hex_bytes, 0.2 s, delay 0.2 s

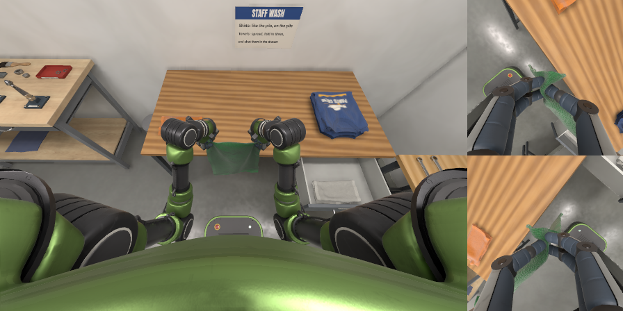R 99 563 352, 0 97 23, 68 17 -71, 0, tips 0 -8 142, 12 8 145, -12 9 145. L -100 562 352, 0 97 24, 68 -18 71, 0, tips 0 8 143, 12 -8 145, -12 -8 145. Base. Head 0 63. Camera 1663, 0 89 45, 100 0 0

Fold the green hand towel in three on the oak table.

7CC84A8D67D67DC809FFF8008008008008008008008008007CC7C38CE8227E37FAFFF800800800800800800800800800800800800800800
